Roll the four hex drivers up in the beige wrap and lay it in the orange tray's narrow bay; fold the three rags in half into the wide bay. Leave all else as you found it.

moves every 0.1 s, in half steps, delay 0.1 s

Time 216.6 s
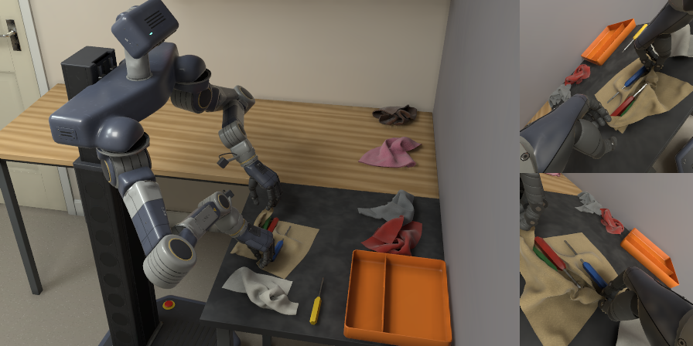C532 R498776573504600508600497498000t518542624i522556627m507549625r488547621l472549609e448711494 L498764624499600500414500552028t515475624i521432625m504431625r487431622l473429609e478721716

L473504518496508502500e470464532
L471506516496510502500
L469508516498510502500
L469510516498508502500
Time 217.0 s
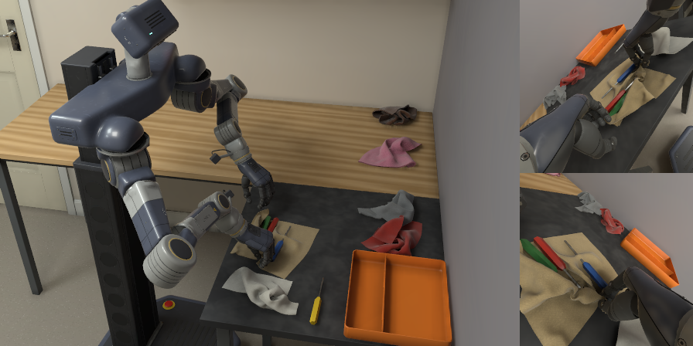C532 R498776573504600508600497498000t518542624i522556627m507549625r488547621l472549609e448711494 L492765627498600497419500558028t515475624i521432625m504431625r487431622l473429609e471714723

L469514516498506502500
L469516514498506502500
L479510508
hold
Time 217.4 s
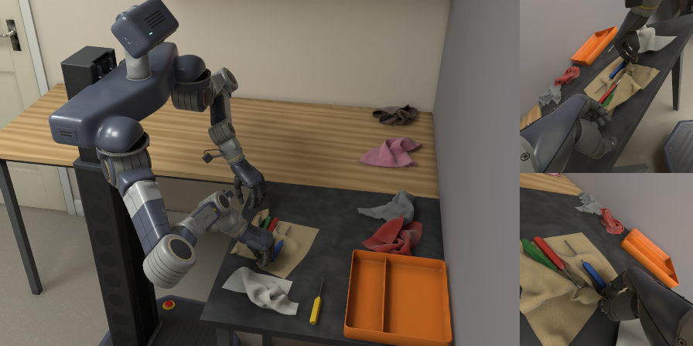C532 R498776573504600508600497498000t518542624i522556627m507549625r488547621l472549609e448711494 L486769630497600496421500562028t515475624i521432625m504431625r487431622l473429609e463709727

hold
hold
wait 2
L498502500
hold
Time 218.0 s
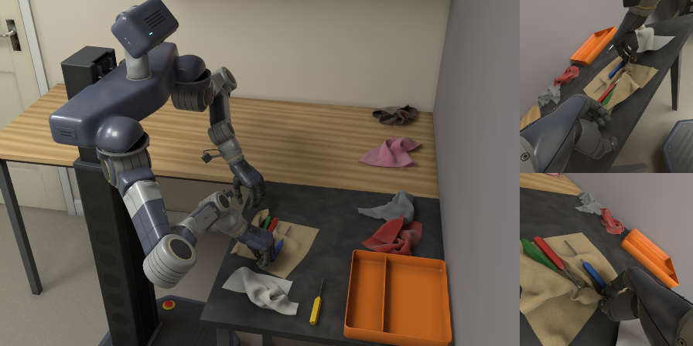C532 R498776573504600508600497498000t518542624i522556627m507549625r488547621l472549609e448711494 L486769630497600496421500562028t515475624i521432625m504431625r487431622l473429609e463708728

hold
hold
Li500493501
Li499491501
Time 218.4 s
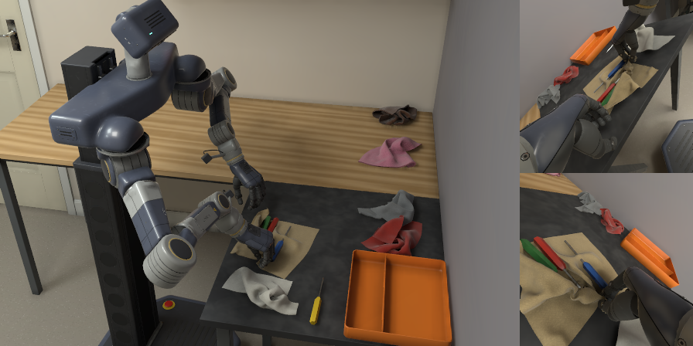C532 R498776573504600508600497498000t518542624i522556627m507549625r488547621l472549609e448711494 L486769630497600496421500562028t515475624i521432625m504431625r487431622l473429609e462708728

Li499491501
Li500491501
Li500491500
Li500491500
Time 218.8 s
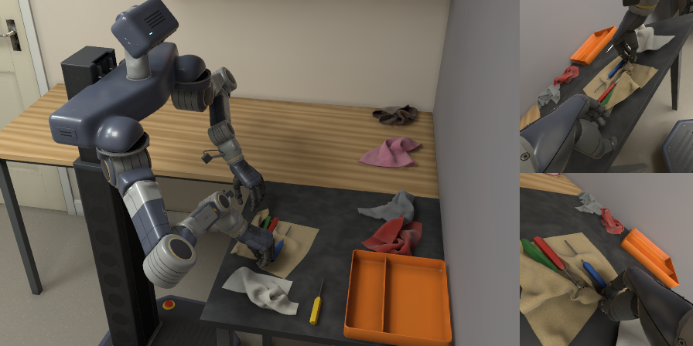C532 R498776573504600508600497498000t518542624i522556627m507549625r488547621l472549609e448711494 L486769630497600496421500562035t515475624i520419627m504431625r487431622l473429609e462708728

Li500492500
Li500494500
Li500495500
Li500495500
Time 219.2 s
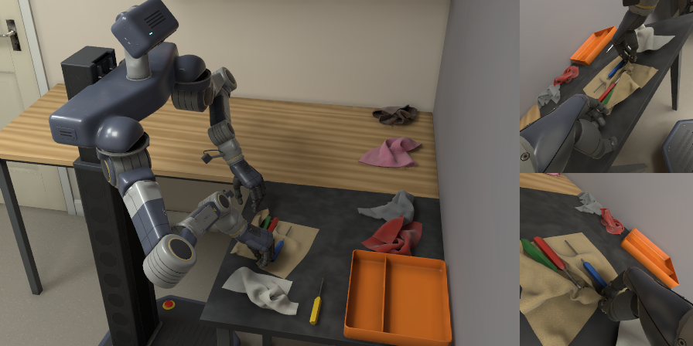C532 R498776573504600508600497498000t518542624i522556627m507549625r488547621l472549609e448711494 L486769630497600496421500562040t515475624i520409627m504431625r487431622l473429609e462708728

Li500496500
Li500495499
Li500494499
L500496500i501499499
L500484502i501510499
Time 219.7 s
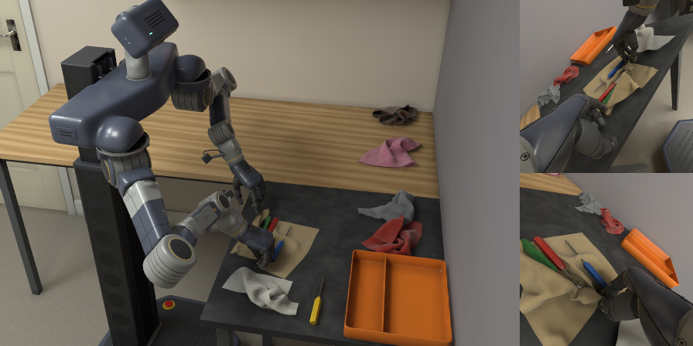C532 R498776573504600508600497498000t518542624i522556627m507549625r488547621l472549609e448711494 L486769630497600496421500562044t515475624i521400626m504431625r487431622l473429609e462708728

L500480502i500510499
Li500509499
L498498500i500512500
Li500513500
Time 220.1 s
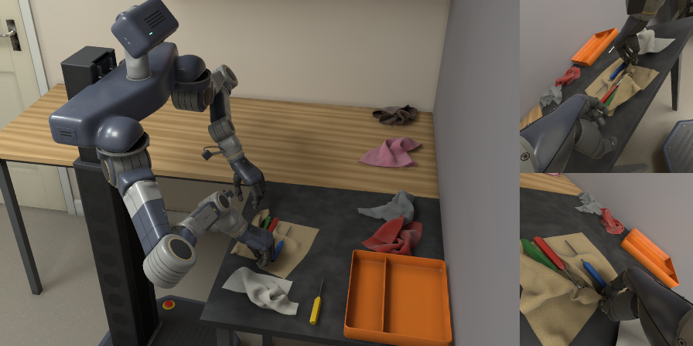C532 R498776573504600508600497498000t518542624i522556627m507549625r488547621l472549609e448711494 L486766631497600496421500562038t515475624i521413625m504431625r487431622l473429609e463707728

L498498500i500512500
Li500508500
L502498500t501493499i500501500m500502500
L518488497t501500500i500505500m500501500
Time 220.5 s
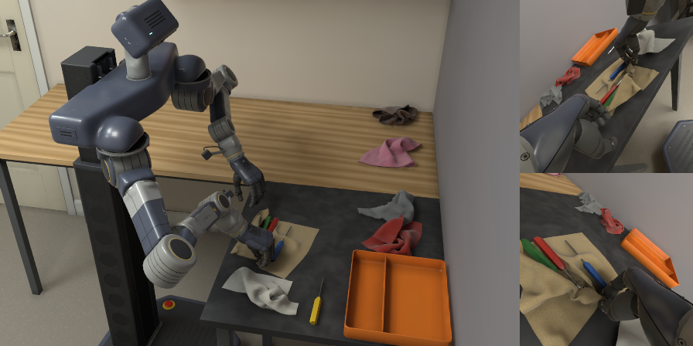C532 R498776573504600508600497498000t518542624i522556627m507549625r488547621l472549609e448711494 L486766631497600496421500562030t515475624i521428625m504431625r487431622l473429609e463707728

L533476494t501495499i500503500m500502500
L533476490502494498500t500503500i500504500m500499500
L527482488504488498500
L523488486504480496500
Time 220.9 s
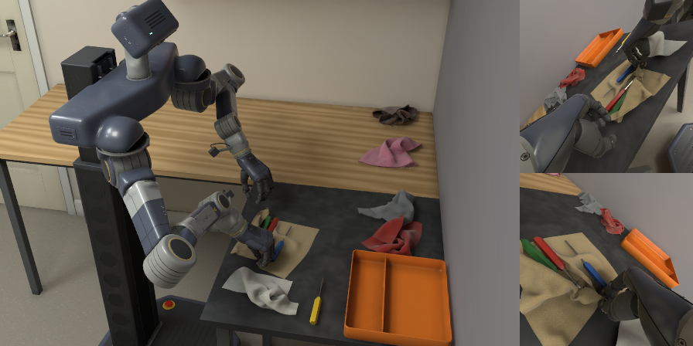C532 R498776573504600508600497498000t518542624i522556627m507549625r488547621l472549609e448711494 L493762629497600497419500559026t515472624i521431625m504433625r487431622l473429609e470705726

L521490486506472494500
L519490483506470494500
L517492483506470496500e555560430
L517494483506476496500
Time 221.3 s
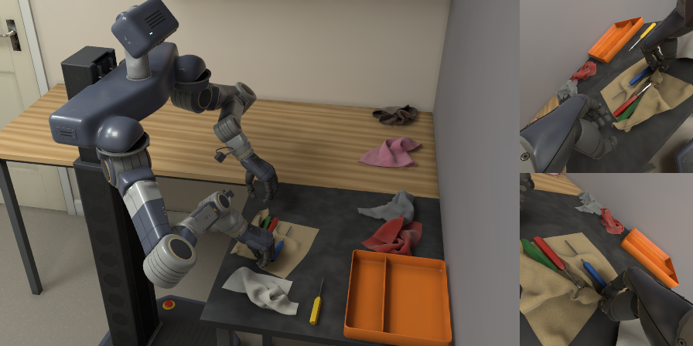C532 R498776573504600508600497498000t518542624i522556627m507549625r488547621l472549609e448711494 L498760626500600501409500542028t515474624i521432625m504432625r487431622l473429609e479718717

L519496481504484496500
L522500480502492498500
L526506480
L528510478
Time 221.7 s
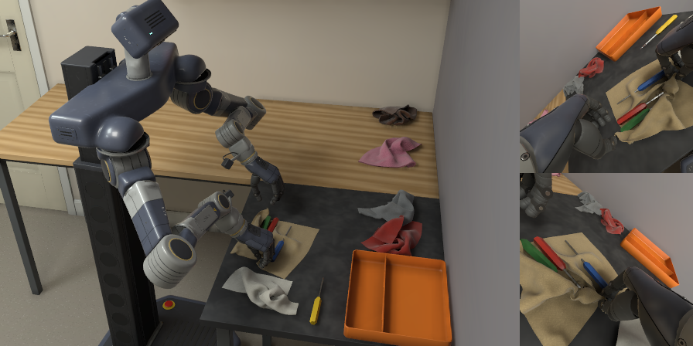C532 R498776573504600508600497498000t518542624i522556627m507549625r488547621l472549609e448711494 L503759622501600503405500532028t515474624i521432625m504432625r487431622l473429609e488726705

L526516476
L518532477
L511544483
L505530490
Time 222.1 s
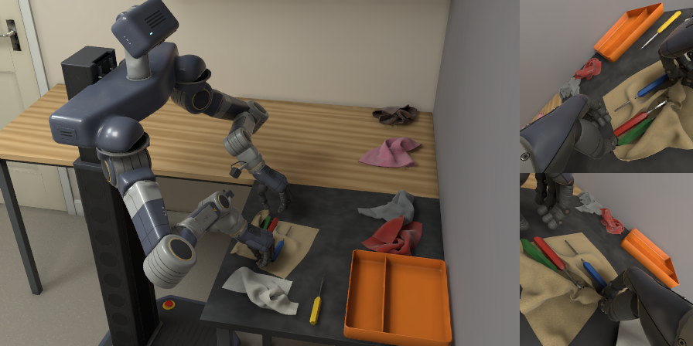C532 R498776573504600508600497498000t518542624i522556627m507549625r488547621l472549609e448711494 L508765617501600504405500532028t515474624i521432625m504432625r487431622l473429609e490728701

L500510496
hold
hold
L504504498t500498500i500503500m500502500r500502500l500503500
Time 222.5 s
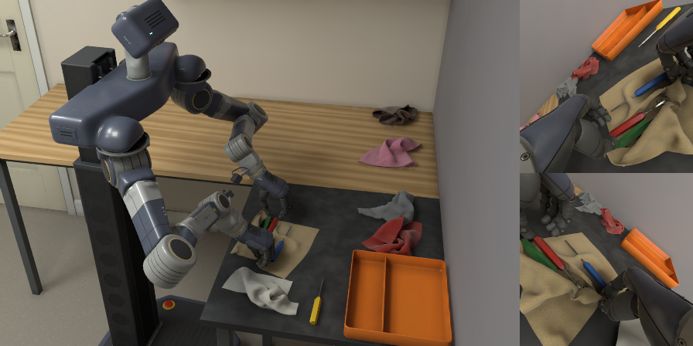C532 R498776573504600508600497498000t518542624i522556627m507549625r488547621l472549609e448711494 L508768616501600503405500532028t515474624i521432625m504432625r487431622l473429609e489729701

L510512497500498500500t500496499m500502499
L508516495t500498500i500502500m500502500
L504514496t500495499i500503499m500502499
L500512498t500501501i500500501m500501500
